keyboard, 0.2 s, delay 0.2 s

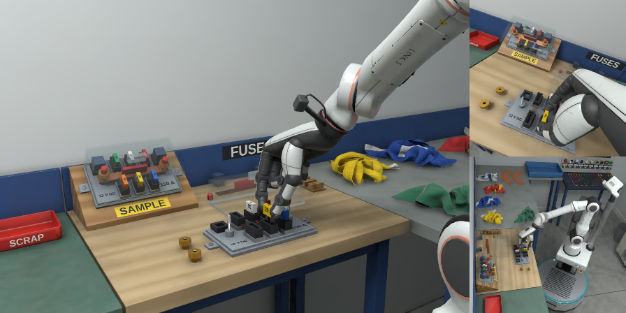R 65 339 883, -30 94 -18, -49 1 87, 11, tips 22 45 176, 22 89 178, 9 64 89, -15 61 79, -31 59 72. Base. Camera 415, 0 26 97, 100 2 0

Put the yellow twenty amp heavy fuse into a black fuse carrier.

> f7 x11
